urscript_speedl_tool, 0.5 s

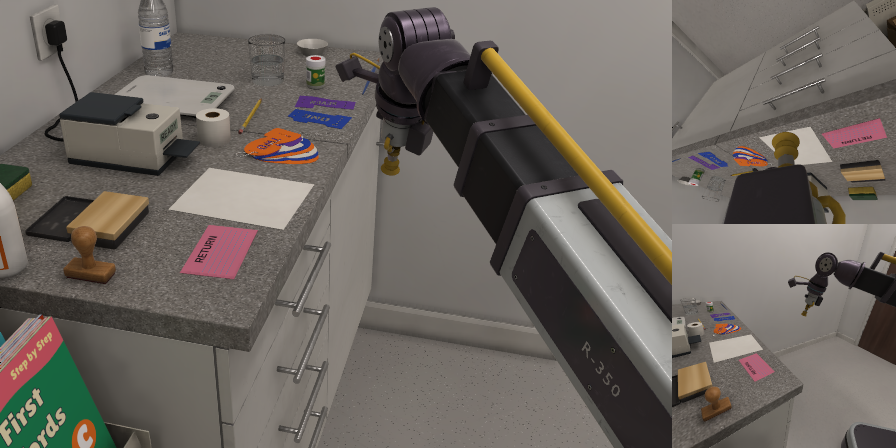R 79 439 860, -7 96 27, -52 19 -83, 40. Camera 1459, 1 52 85, 100 -2 0

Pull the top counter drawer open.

speedl(in_tool([-0.023, -0.024, 0.094, 0.06, -0.26, -0.67]), a=5)
rq_move(0)
